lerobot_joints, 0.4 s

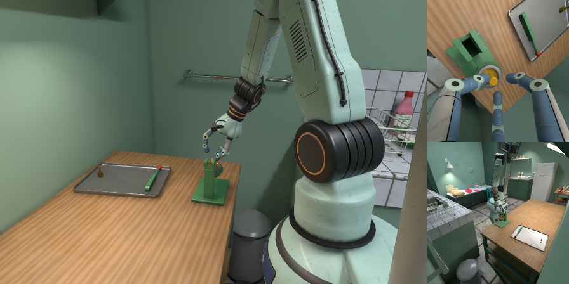R joints 61 18 131 64 28 -59, 267 -330 964, 41 -4 -91, 45 -86 25, 35, tips 0 -26 147, 22 13 146, -22 13 146. Torso joints 295. Base. Camera 137 503 1324, 15 -92 -36, -98 -17 4
{"j1.pos": 61.2, "j2.pos": 17.8, "j3.pos": 130.6, "j4.pos": 64.5, "j5.pos": 28.3, "j6.pos": -58.9, "grip.pos": 25, "thumb_x.pos": 0.0, "thumb_y.pos": -26.0, "thumb_z.pos": 146.5, "index_x.pos": 22.1, "index_y.pos": 12.6, "index_z.pos": 146.5, "middle_x.pos": -22.2, "middle_y.pos": 12.7, "middle_z.pos": 146.4, "t1.pos": 294.9, "forward.pos": 0.0, "left.pos": 0.0, "turn_left.pos": 0.0}

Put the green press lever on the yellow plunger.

{"j1.pos": 51.5, "j2.pos": 16.2, "j3.pos": 126.1, "j4.pos": 55.2, "j5.pos": 22.0, "j6.pos": -61.7, "grip.pos": 26, "thumb_x.pos": 0.0, "thumb_y.pos": -26.6, "thumb_z.pos": 145.9, "index_x.pos": 22.3, "index_y.pos": 12.8, "index_z.pos": 146.6, "middle_x.pos": -23.2, "middle_y.pos": 13.7, "middle_z.pos": 146.4, "t1.pos": 294.9, "forward.pos": -0.2, "left.pos": -0.1, "turn_left.pos": 0.0}
